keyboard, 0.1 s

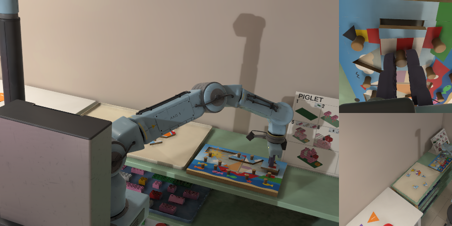R 440 801 1476, -1 100 -1, -12 -1 -99, 13. Base. Camera 859, 3 39 92, 100 -7 0

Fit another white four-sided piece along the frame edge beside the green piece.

> f4 x3
